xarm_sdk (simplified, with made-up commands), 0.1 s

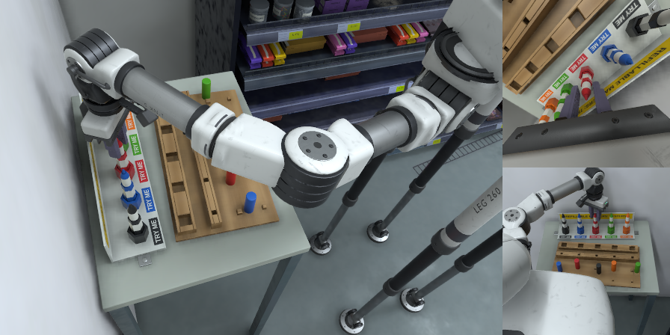R 832 -130 114, -1 0 -100, 48 88 0, 26. Base. Camera 787 392 776, -25 -52 -82, -95 28 11
arm.set_servo_cartesian([831.6, -130.1, 113.7, -179.9, -0.3, 151.6])
arm.set_gripper_position(198)
base.move(0.0, 0.0, 0.0)

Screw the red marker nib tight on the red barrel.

arm.set_servo_cartesian([831.7, -130.3, 113.7, -180.4, -0.1, 178.0])
arm.set_gripper_position(236)
